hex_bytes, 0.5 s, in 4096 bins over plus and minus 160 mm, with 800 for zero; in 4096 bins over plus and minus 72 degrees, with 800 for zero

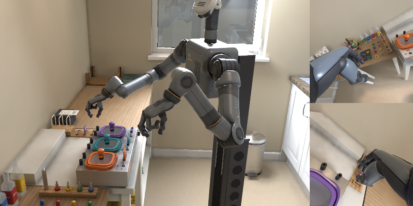R -341 746 1716, -9 100 -1, -100 -9 0, 20, tips 16 28 123, 25 66 125, 6 65 124, -13 40 67. L -2 527 1065, 0 100 1, 96 0 27, 36, tips 17 -20 124, 26 -73 124, 6 -73 124, -13 -40 67. Base. Camera 1767, 0 36 93, 100 -1 0

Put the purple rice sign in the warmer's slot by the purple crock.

4D9B12AA97F880180CC868008008008008008008008008008008008008008008008008008009EA800800800800800800800800800800800800800800800
